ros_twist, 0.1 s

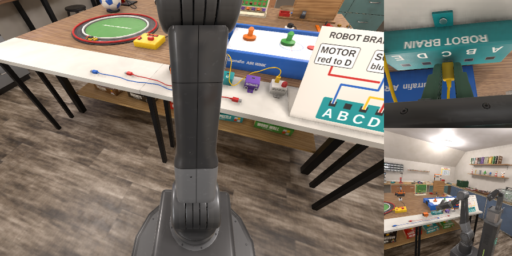R 630 -71 58, 65 -18 -74, 28 96 1, 16. Base. Camera -92 3 457, 66 3 -75, 4 -100 0

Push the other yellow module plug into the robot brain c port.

twist: {linear: {x: 0.000, y: 0.000, z: 0.000}, angular: {x: 0.00, y: 0.00, z: 0.00}}
gripper: {position: 0.000}
cmd_vel: {linear: {x: 0.000, y: 0.000}, angular: {z: 0.00}}
